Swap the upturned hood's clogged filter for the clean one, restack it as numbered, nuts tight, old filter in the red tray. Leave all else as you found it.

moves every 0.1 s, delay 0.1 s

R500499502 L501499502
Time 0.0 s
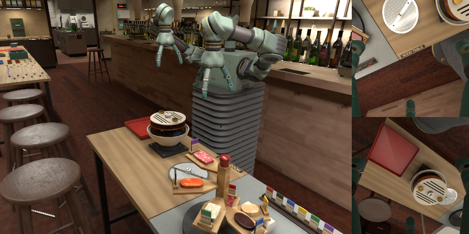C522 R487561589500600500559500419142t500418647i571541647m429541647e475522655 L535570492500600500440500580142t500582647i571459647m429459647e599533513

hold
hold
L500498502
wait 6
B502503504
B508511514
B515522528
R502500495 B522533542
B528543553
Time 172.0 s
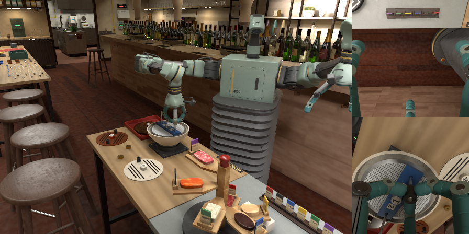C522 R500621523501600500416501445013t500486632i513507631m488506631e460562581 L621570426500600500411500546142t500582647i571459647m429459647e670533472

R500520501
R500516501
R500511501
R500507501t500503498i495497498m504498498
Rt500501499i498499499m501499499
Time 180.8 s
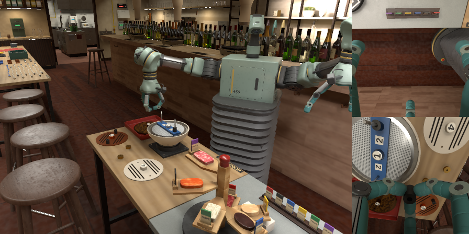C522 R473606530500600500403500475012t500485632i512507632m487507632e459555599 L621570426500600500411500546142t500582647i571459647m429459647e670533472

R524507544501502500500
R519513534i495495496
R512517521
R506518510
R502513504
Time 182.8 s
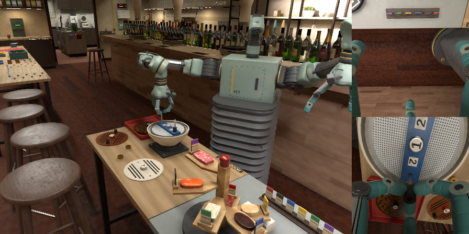C522 R483618548500600500403500477012t500485632i512506632m488507632e458564614 L621570426500600500411500546142t500582647i571459647m429459647e670533472

hold
hold
hold
R501507501
R501515501
R500521501
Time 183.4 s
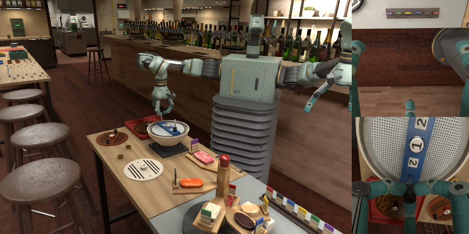C522 R483619548500600500403500477012t500485632i512506632m488507632e458564614 L621570426500600500411500546142t500582647i571459647m429459647e670533472

R500522501
R500519501
R501515501
R501510500
R501506500t500504497i496497497m504496497
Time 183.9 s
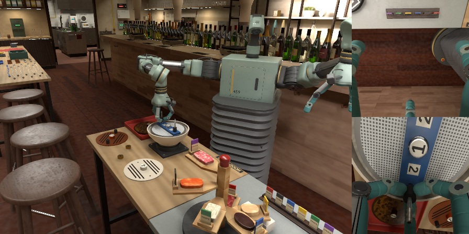C522 R483628548500600501403500477012t500485632i512506632m488507632e458567614 L621570426500600500411500546142t500582647i571459647m429459647e670533472

R501503500t500501499i498499499m501499499
Rt500499500i501500500m499500500
Rt500498500i502501500m498501500
Rt500497500i503502500m497502500
Rt500496500i504502500m496502500
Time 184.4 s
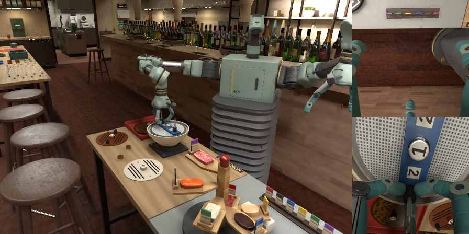C522 R483630548500600500403500477015t500484632i513507632m486507632e458568614 L621570426500600500411500546142t500582647i571459647m429459647e670533472

Rt500495500i505503500m495503500
Ri504503501m496503501
hold
hold
hold
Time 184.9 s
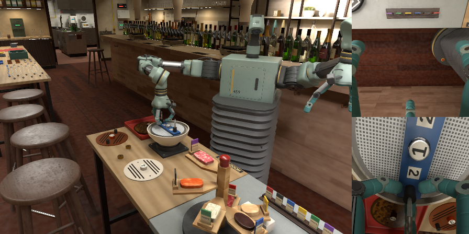C522 R483630548500600500403500477028t500478632i519511633m481511633e458568614 L621570426500600500411500546142t500582647i571459647m429459647e670533472

hold
R500488501t500496500i504502500m496502500
R500475501
R500460501m497502500
R501451501
R501451501500501500500
R498455501
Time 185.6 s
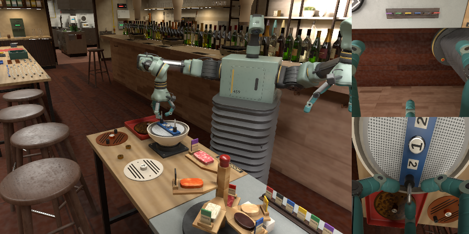C522 R483620548500600500403500477036t500474632i523513633m477513633e458565614 L621570426500600500411500546142t500582647i571459647m429459647e670533472

R489468503500503500500
R478479505500503500500
R464493509500504500500
R453503511500505500500
R445513513500506500500
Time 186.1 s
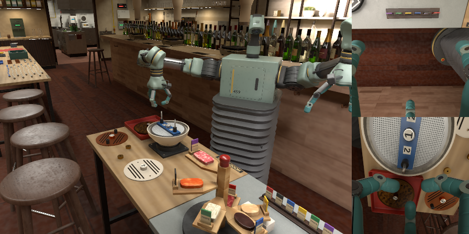C522 R476607549500600500402500481036t500474632i523513633m477513633e459561617 L621570425500600500411500546142t500582647i571459647m429459647e670533472

R441520514500506500500
R440525514500506501500
R441527513500506501500
R442529513500506501500
R443531513500506501500
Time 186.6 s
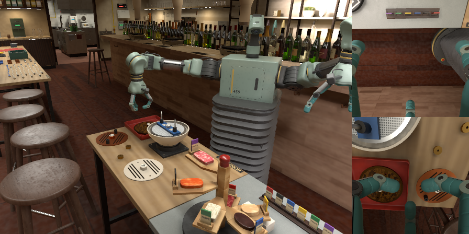C522 R452616555501600500401501489036t500474632i523513633m477513633e460567624 L621570426500600500411500546142t500582647i571459647m429459647e670533472

R445535513500506501500
R447537512500506501500
R449539511500506501500
R453540510500506501500
R460540509500506502500
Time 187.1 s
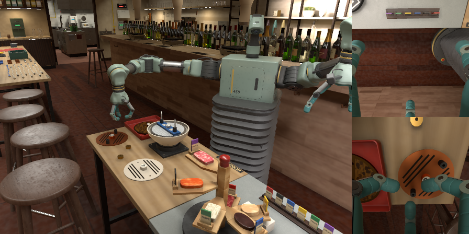C522 R428631559501600500400501498036t500474632i523513633m477513633e460570622 L621570426500600500411500546142t500582647i571459647m429459647e670533472

R469539508500505502500e496508481
R480533505500504501500e496507484
R489525503499504501500e497506487
R496514501e498504493
R500506501
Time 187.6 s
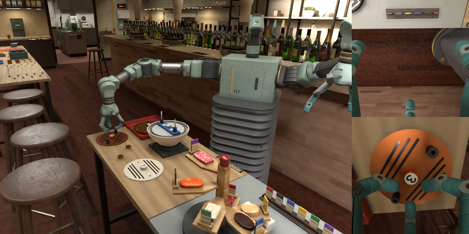C522 R414647562501600500400501506036t500474632i523513633m477513633e458573615 L621570426500600500411500546142t500582647i571459647m429459647e670533472

hold
hold
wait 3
R501497500
hold
hold
